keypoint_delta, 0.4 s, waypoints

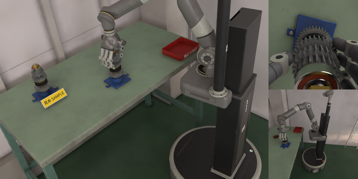R -222 954 1513, -1 100 -2, -60 -2 -80, 73, tips 0 -46 176, 30 41 178, 0 51 179, -30 41 178. Base. Camera 1094, -7 61 79, 99 11 0

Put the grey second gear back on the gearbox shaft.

R500500500548501563454499436t500454501i500581480m500535501r500581481 B500500500
